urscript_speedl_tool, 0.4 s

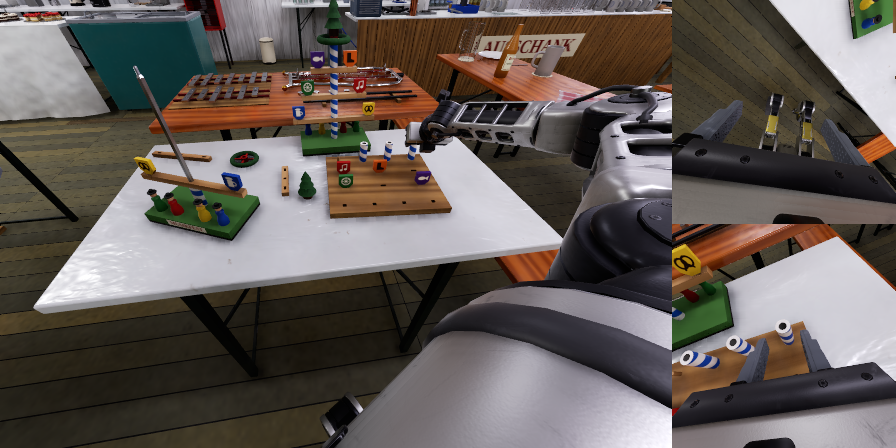R 245 361 704, 3 65 76, 100 1 -4, 45. L -306 97 120, 0 100 0, 79 0 61, 110. Base. Head -38 45. Camera 451, 0 71 71, 100 0 0

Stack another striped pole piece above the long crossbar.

speedl(in_tool([0.001, 0.000, 0.029, -0.01, 0.02, -0.02]), a=5) # right
rq_move(151) # right
speedl(in_tool([0.000, 0.000, 0.000, 0.00, 0.00, 0.00]), a=5) # left
rq_move(0) # left
set_base([0.000, 0.000, 0.000])
set_head([0.00, 0.00])
